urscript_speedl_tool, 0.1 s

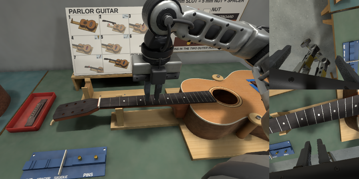R 50 264 275, 1 100 0, 100 -1 8, 16. L -399 248 -50, 1 100 0, 34 0 94, 110. Base. Head -30 41. Camera 1281, 0 66 75, 100 0 0

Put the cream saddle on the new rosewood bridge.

speedl(in_tool([-0.089, -0.265, -0.002, 0.00, 0.00, 0.00]), a=5) # right
rq_move(217) # right
speedl(in_tool([0.000, 0.000, 0.000, 0.00, 0.00, 0.00]), a=5) # left
rq_move(0) # left
set_base([0.000, 0.000, 0.00])
set_head([0.00, 0.00])
